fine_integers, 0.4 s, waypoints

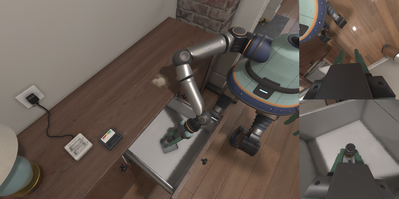R 560 -242 80, 56 -39 -73, -57 -82 0, 31. L 330 125 347, 0 1 -100, 58 82 0, 35. Camera 842 -100 932, -41 -38 -83, -63 78 -4
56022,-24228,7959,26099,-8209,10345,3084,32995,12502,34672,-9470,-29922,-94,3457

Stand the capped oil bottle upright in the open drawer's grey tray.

55796,-24287,4987,26150,-8121,10356,0,32994,12500,34671,-9471,-29921,-95,3514
